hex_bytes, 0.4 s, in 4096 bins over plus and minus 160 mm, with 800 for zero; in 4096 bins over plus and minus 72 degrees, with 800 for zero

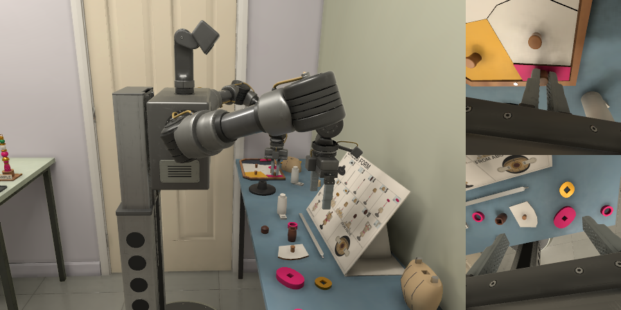R 249 391 882, 0 100 0, 5 0 -100, 110. L 220 596 1609, -3 99 -12, 98 0 -20, 12. Base. Camera 627, 1 30 95, 100 -2 0

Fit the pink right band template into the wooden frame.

80080080080080080000080780081D800800800FFF800800800
